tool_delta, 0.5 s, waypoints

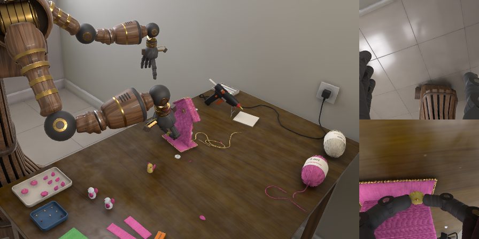R 26 784 1141, 19 92 34, -72 -11 69, 14, tips 0 -19 129, 23 101 131, 0 12 130, -23 99 132. L -92 800 1771, 0 100 0, 40 0 -92, 126, tips 0 76 145, 23 -74 147, 0 -74 147, -23 -74 147. Camera 814, 5 53 85, 100 -9 0

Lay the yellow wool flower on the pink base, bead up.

R498498520500500500498t500501500i500500500m500499499r500501500 L500500500500500500500
